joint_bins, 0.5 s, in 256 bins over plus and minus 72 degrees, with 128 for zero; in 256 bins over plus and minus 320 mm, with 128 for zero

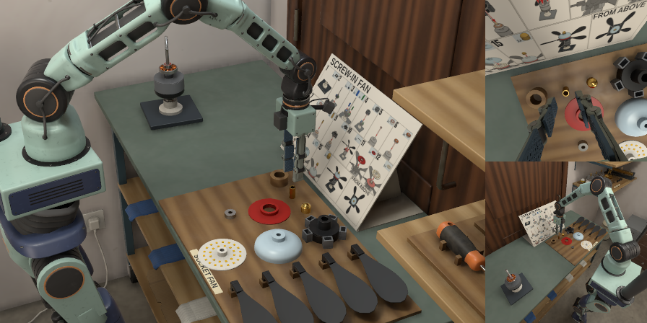R joints 30 50 22 88 -23 47 5, 566 -149 98, -1 0 -100, -8 -100 0, 38. Torso joints 436. Base. Camera -299 -1432 1122, 41 73 -54, 87 -49 -1

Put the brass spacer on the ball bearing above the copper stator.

128 130 127 127 128 126 128 71 128 128 128 128
